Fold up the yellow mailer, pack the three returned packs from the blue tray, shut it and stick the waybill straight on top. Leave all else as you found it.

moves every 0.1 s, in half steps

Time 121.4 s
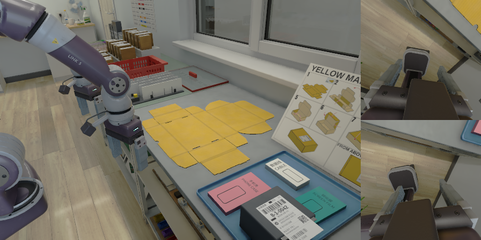C528 R461607392500600500580500440094e413504370 L415606458500600500579500439094e360514435

R498498500 L498498500
R498496500 L498496500
R498488500e500490500 L498488500e500490500
R498476500e500476500 L498476500e500476500
R496466499e500466500 L496466499e500466500
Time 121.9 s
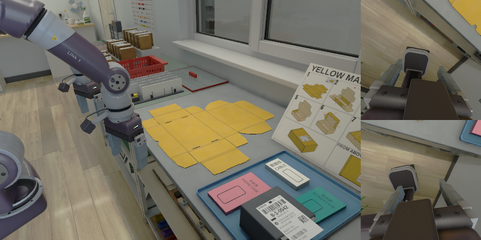C528 R461605392500600500580500440094e413502370 L415603458499600500579500439094e360512435

R496458499e498460500 L496458499e498460500
R498448500e494456499 L498448500e496456499
R498446500e495456497 L498448500e496456499
R498452500e496458499 L498454500e498458500
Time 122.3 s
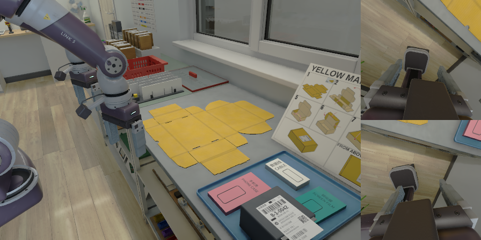C528 R461594392500600500580500440094e412493369 L415593458499600500579500439094e359503435

R498458500e500460500 L498458500e500460500
R498462500e502460500 L498462500e500460500
R498458500e500458500 L498458500e500458500
R496456499e500458500 L496456499e500458500
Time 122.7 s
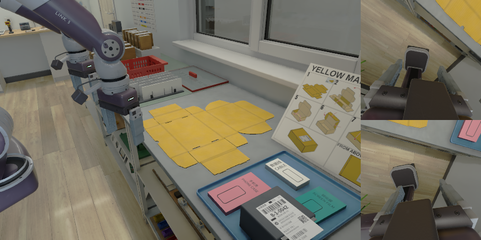C528 R461586392500600500580500440094e412484369 L415585458499600500579500439094e359494435

R496458499e500458500 L496458499e500460500
R498456500e500458500 L498456500e500458500
R498456500e500458500 L498456500e500458500
R498454500e498458500 L498456500e500458500
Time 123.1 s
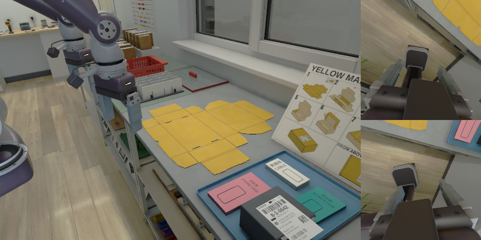C528 R461577392500600500580500440094e412475369 L415575458499600500579500439094e359485435

R496458499e500460500 L498458500e500458500
R498460500e502460500 L496460499e500460500
R498460500e502458500 L496460499e500460500
R498458500e500458500 L498458500e500458500
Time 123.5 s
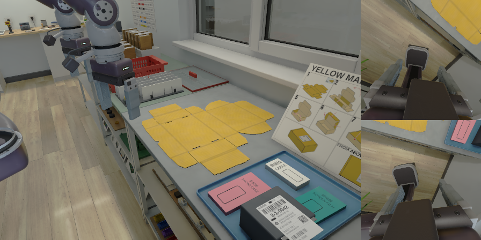C528 R461568392500600500580500440094e413466369 L415567458499600500579500439094e359476435

R496458499e500458500 L498458500e500458500
R496456499e498458500 L498456500e500458500
R496458499e500460500 L496458499e500460500
R498460500e502460500 L496462499e500460500
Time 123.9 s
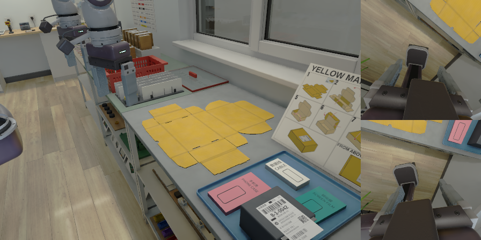C528 R461559392500600500580500440094e412457369 L415558458499600500579500439094e359467435

R498470500e507462504 L498468500e504462501
R498480500e505472503 L498480500e504474501
L498490500
hold
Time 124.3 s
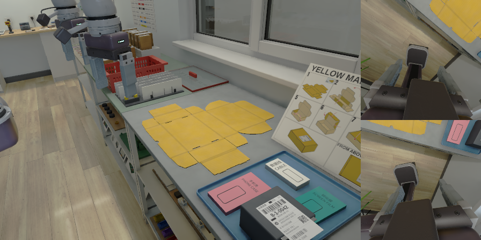C528 R461555392500600500580500440094e414452370 L415554458499600500579500439094e360462435

R496496499
hold
hold
hold
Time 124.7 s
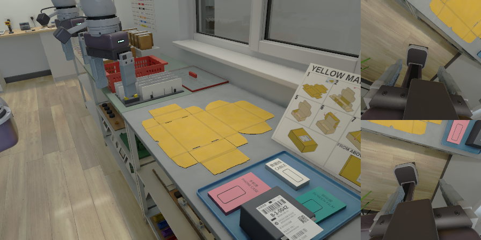C528 R461555392500600500580500440094e413452370 L415554458499600500579500439094e360462435

B506496495
B515490487
B526483477
B535476469
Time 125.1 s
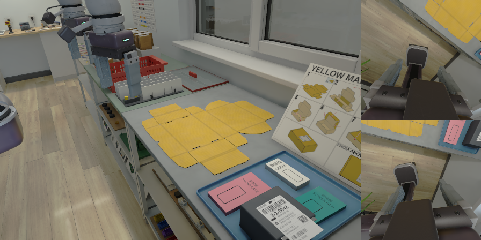C528 R466554390501600500578499437094e420452370 L423553458500600500577500436094e368462437

B543470462
B548466458
B552463454
B552463453
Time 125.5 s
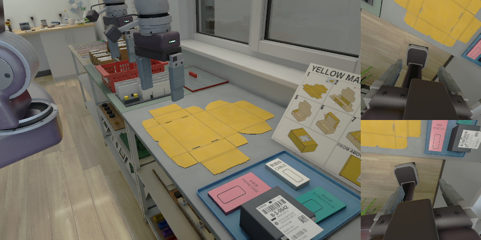C528 R492555382500600500569500428094e442452368 L457554455499600500569500427094e399462441

B551464453
B548466457
B542470463
B534476470
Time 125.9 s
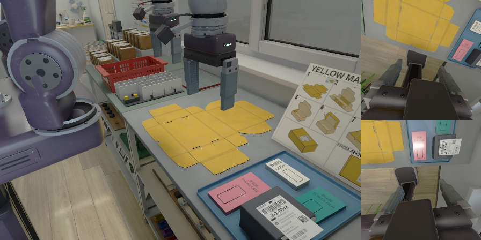C528 R516555371500600500559500420094e463452363 L491554447499600500559500419094e430462441

B526483477
B515491487
hold
hold
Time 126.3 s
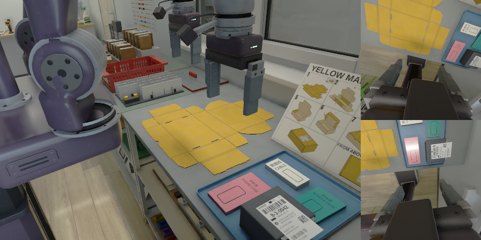C528 R524555366500600500556500417094e470451360 L502554444499600500555500417094e441461440

hold
hold
hold
hold
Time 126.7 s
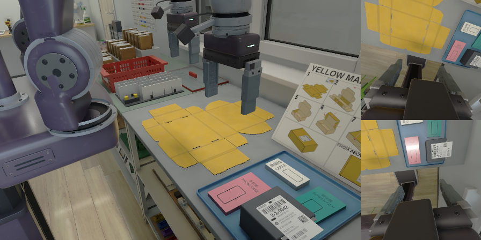C528 R523555366500600500556500417094e471452361 L501553444499600500555500417094e442462440

R498498501
hold
hold
hold
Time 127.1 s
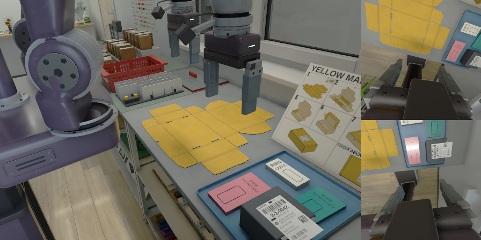C528 R523555366500600500556500417094e471452361 L501553444499600500555500417094e442462440

R478526530502500500484 L493532527500494500500
R459552558502500499469 L488566555500490502500
R450562570 L486582571500488502500
R449560572502500499484 L486582573500486502500
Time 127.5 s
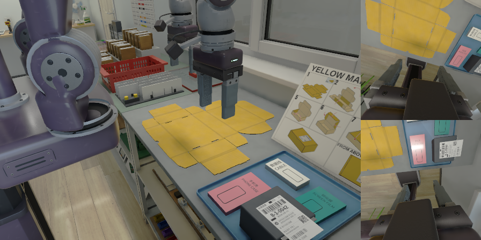C528 R518562374501600501556500417063e473453364 L500563451498600499559501419094e446466445

R450560570503500497500 L485580568500486502500
R448562567501500496484 L485580566500486502500
R449562565503500497500 L486578565500488500500
R448562567507498498485 L485580566500488500500
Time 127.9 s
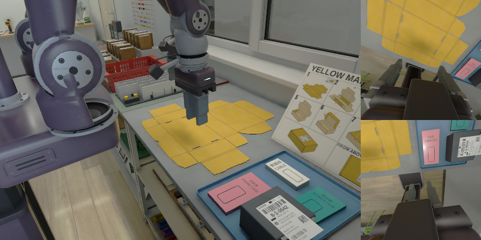C528 R507578391503600500556499417031e478458374 L498582467496600498568501426094e454475454

R448562569507498496500 L485580568501486502500
R450562568507500496484 L485580568501486502500
R450562568509500498500 L485580566502486500500
R448560569509500498500e502548583 L487578567500488500500
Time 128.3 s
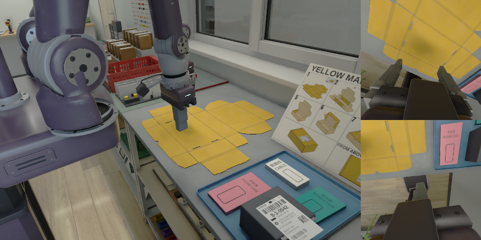C528 R497592405505600505556501417000e482467390 L495600482494600497575502434094e459488465

R446560569509500498500e494552589 L488580565500488500500
R447560573509500498500e483558586 L486582565501486502500
R449562574510498500500 L488584555501486502500
R450562570510498500500 L492584541502488500500
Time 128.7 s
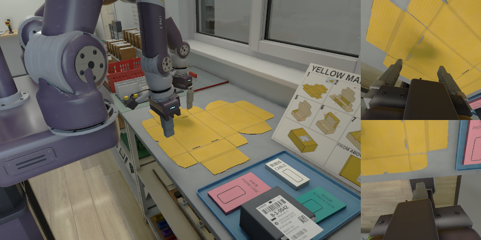C528 R486605421506599510556505418000e479479409 L493618495493600495581503441094e462504476

R451562566510500500500 L494580523502488500500
R451562566510500502500 L496570507502488500500
R450564568510498502500 L498548500500492500500
R450562562510498502500 L500522498
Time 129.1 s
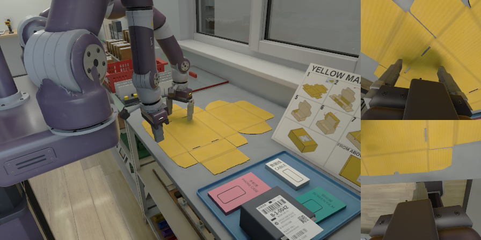C528 R476619435506599515557509418000e471493422 L492633498492599494585504448094e464518479

R440560543509498504500 L500510500
R433556520509498506500 L499508498
R434544492507498504500 L499508498
R443530473507498504500 L499508498
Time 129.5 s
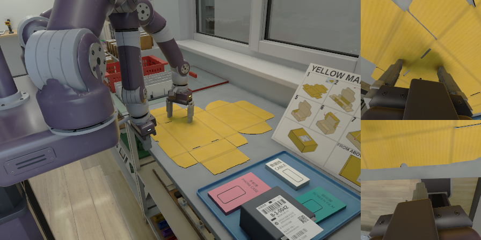C528 R463631441503598520557515419000e461505428 L492635498492600494585504448094e464520480

R465514475 L500504498
hold
hold
hold
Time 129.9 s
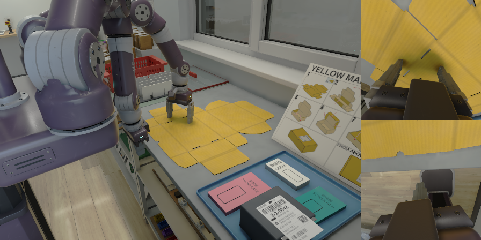C528 R458633438502598522557517420000e458508429 L492635498493600494585503448094e464520480

L493504494
L486506490
L477506486
L467506482501500504500
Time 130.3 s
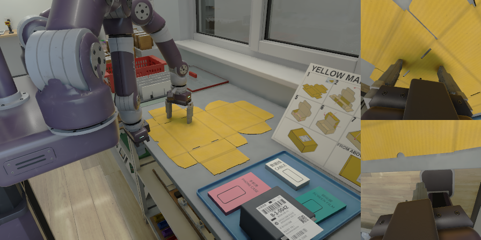C528 R458633438501598522557517420000e458508429 L491635498494600494585502448094e464519480

L468506480
L468504480
L467504482
L467504482
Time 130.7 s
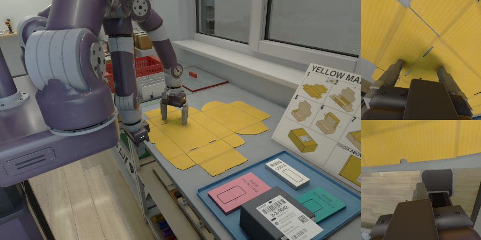C528 R458633438501598522557517420000e458508429 L485635494494600495586502449094e462516479

L468506480
L468506480
L466506479
L466506481
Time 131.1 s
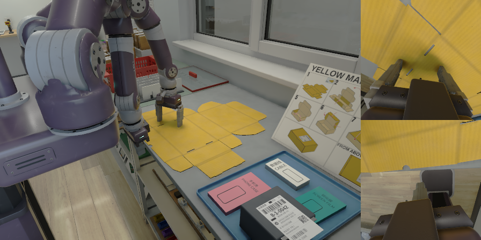C528 R458633438501598522557517420000e458508429 L480635492494600495586502449094e461514479

L466506481
L468506480
L468506480
L466506479
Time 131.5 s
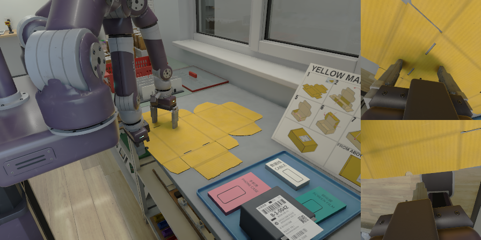C528 R458633438501598522557517420000e458508429 L475635489495600495586502449094e460512479

L466506481
L467506482
L475510484
L484514490
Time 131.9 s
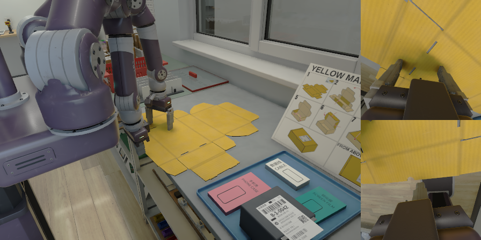C528 R458633438501598522557517420000e458508429 L471635486495600495586502449094e459511478

hold
hold
hold
R499532496509500498500
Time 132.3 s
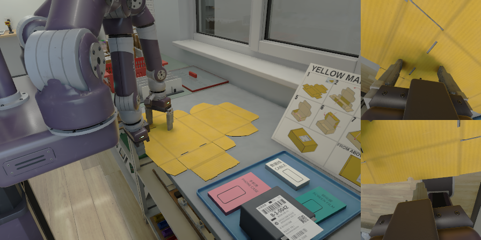C528 R458633438501598522557517420000e458508429 L471636486496600495586501449094e459511479

R500560494517500498500
R502556499513500497500
R507532506
R507508506
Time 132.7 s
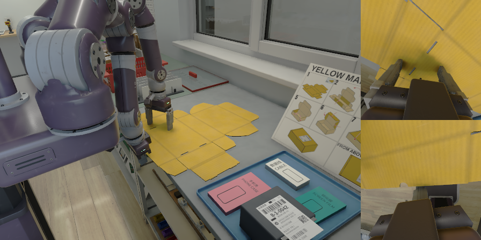C528 R459644438503596529558522421000e458520430 L471636486496600495586501449094e459511479

R506488501
R504476499
R504474501498500500500
R507468504
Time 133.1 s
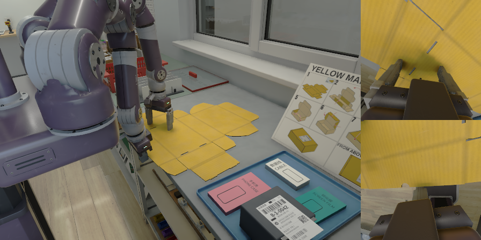C528 R460640438503596529558522421000e459516429 L471636486496600495586501449094e459511479

R510462509
R519452515499500498500
R529444524
R543440535499502496500
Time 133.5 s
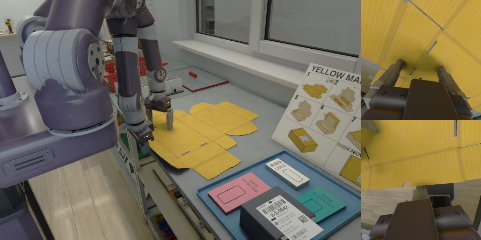C528 R463631439503596526558520421000e462506427 L471635486496600495586501449094e459511479

R557442545497502495500
R563458547497502495500
R562476542497500497500
R553500534497500497500
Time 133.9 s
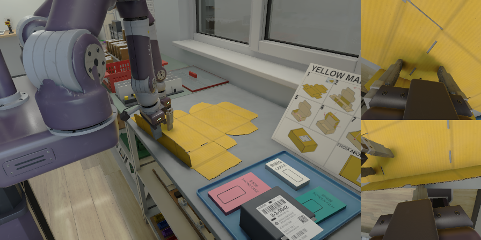C528 R475622448506597523558516420000e470498424 L471636486496600495586501449094e459511479

R542518529
R532528522
R523530516501500496500
R514526510
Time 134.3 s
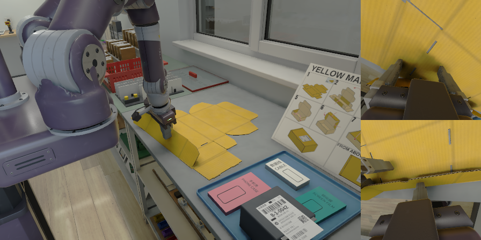C528 R483627452507597522558514420000e474503426 L471635486495600495586501448094e459511479

R507522506
R503516503
R502510499
R504486491498502501500 L491508494
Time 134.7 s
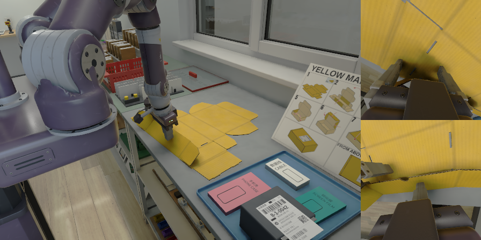C528 R484628453508597523558514420000e475505426 L471635486495600495586501448094e459511479

R509458482 L497504497
R513444472498502500500 L501504502
R514446460499502498500 L508504508
R515460450 L515504514
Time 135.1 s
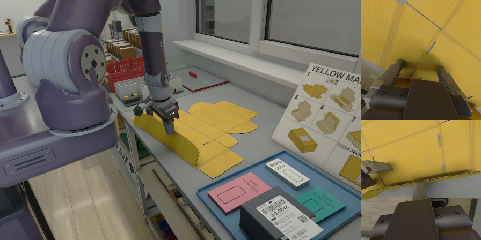C528 R486618447509597522557513419000e476495421 L471635487494600494585502448094e459511479

R516474442499502498500 L520506519
R516486434 L521506522
R517496432 L522506520
R518508435497502497500 L524506520
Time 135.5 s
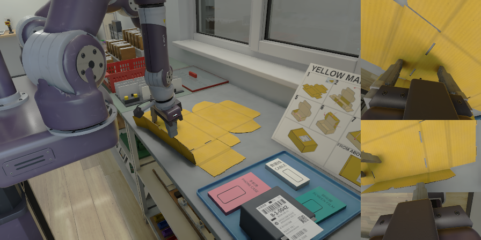C528 R489615434510597521557512419000e481490415 L476635491493600494585503447094e460513480

R519518441 L524506520
R522532446 L521506522
R523542456499502498500e542544498 L521506522
R523548475497502497500e537550509 L523506522
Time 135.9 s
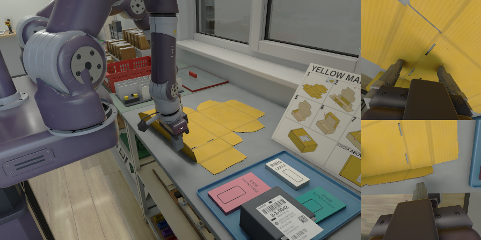C528 R494621423512597520556510418000e489496413 L481635495493600494585503448094e461515481

R523552491 L520506519
R521550505499502498500 L511510513
R517542513499502498500 L501514502
R508524508 L496516499
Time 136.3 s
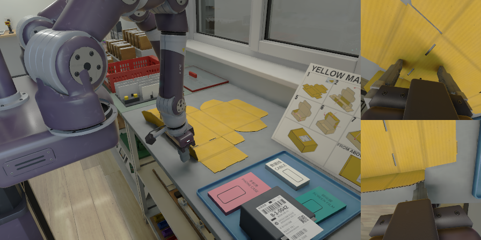C528 R499632423513597518555508417000e493507415 L484635497494600494585502447093e461517482

R501508502
hold
hold
R522498520500502500500
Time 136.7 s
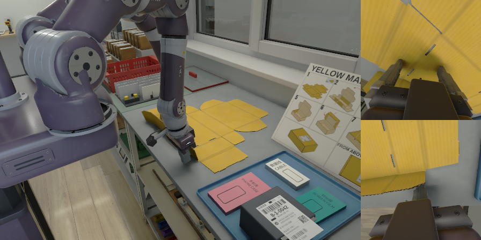C528 R499633423513597518555508417000e493508416 L484636497495600494585501448094e461517482

R542500537
R552500546
R550498554
R534498568
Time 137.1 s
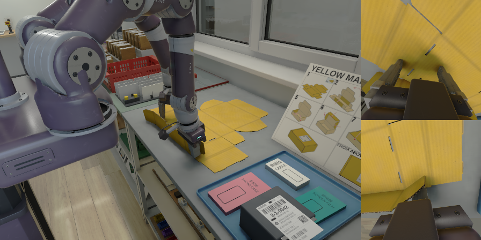C528 R509633433513597518554508416000e496508416 L484636497495600494585501448094e461517482

R511500579502500500500
R487498575503500503500
R472498561
R462498544503500503500
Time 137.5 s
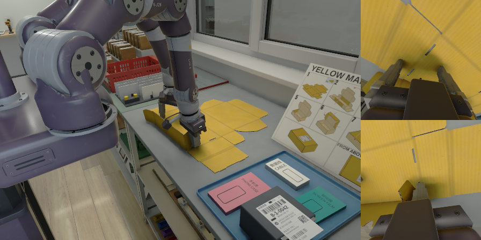C528 R509633446512597519554509417000e491510421 L484636497495600494585501448094e461517482

R456500528
R459500515501500502500
R468500506
R481500501
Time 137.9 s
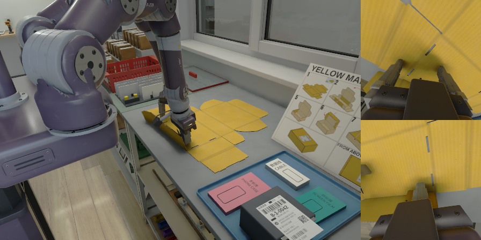C528 R500633452510597520554511417000e485510424 L484636497495600494585501448094e461517482

R499500498
R534500488
R563500472499500498500
R561500445497500495500
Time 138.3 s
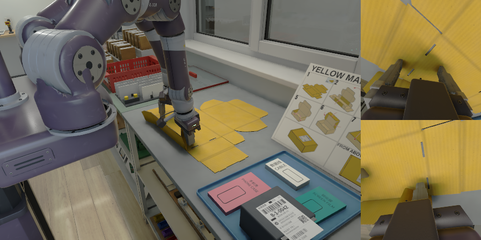C528 R506633449511597520554511417000e490510422 L484636497495600494585501447094e461517482

R548498432497500495500 L494510499
R548490456494498499500 L494490499
R553480493492498500500 L495468503502500507478
R559476513492498500500 L495462530504510501500
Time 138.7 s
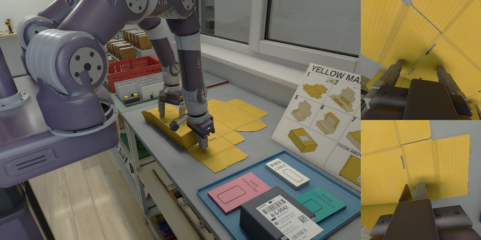C528 R515632441512598517555508417000e497508416 L483634498493600494585503448093e461514481

R559478511494496500500 L492470556505520497470
R560482509493496502500 L495478569507524498500
R564488508493496502500 L501484572507524498477
R565494504493496502500 L511490573507524498500
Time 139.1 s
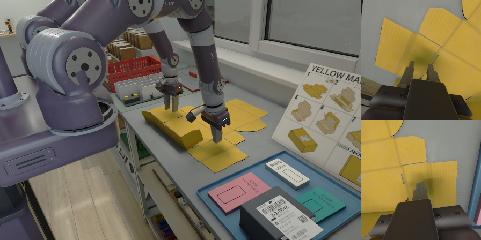C528 R530628443510599511558504418000e503509413 L483628512495600499576503435027e457512487

R564496499496496501500 L517494572507526498481
R562498499494498500500 L524496568507526496500
R560502499492498500500 L527498565505524495495
R554506499490496498500 L526502560505524495500
